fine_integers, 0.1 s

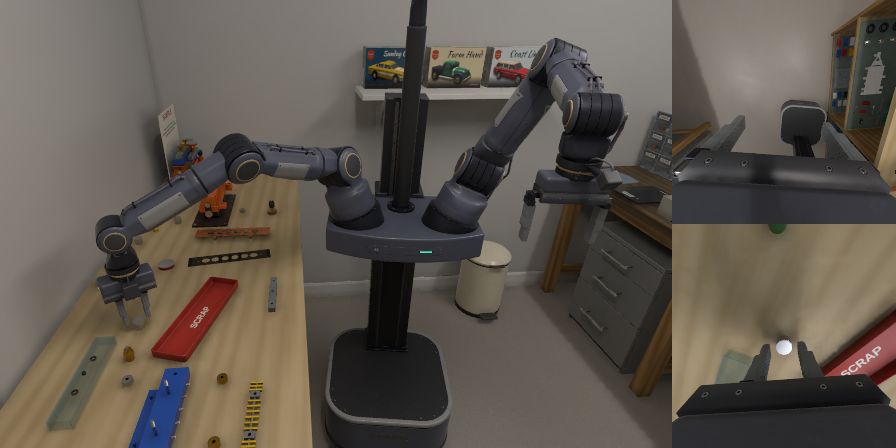R 460 -657 38, 0 0 -100, -64 77 0, 38. L 495 237 321, 0 0 -100, 0 -100 0, 110. Base. Camera 1193 -133 697, -88 -6 -47, -7 100 1
46044,-65728,3796,10736,-29505,26,3800,49503,23679,32105,-31410,-2,24,11000,0,0,0

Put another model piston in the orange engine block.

46060,-65720,2546,10747,-29507,52,3800,49488,23697,32100,-31418,-2,9,11000,1,0,-1
